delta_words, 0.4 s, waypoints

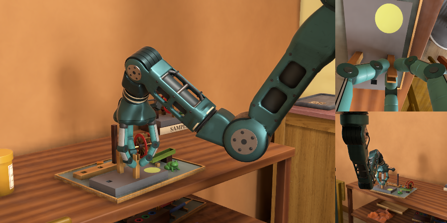R -75 344 1074, 2 100 -1, 41 -2 -91, 9, tips 0 -12 151, 12 7 151, -11 6 151. Camera 412, 0 21 98, 100 0 0

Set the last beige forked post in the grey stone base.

R right 0 tipaway 0 open 2t500499500i501500500m499500500
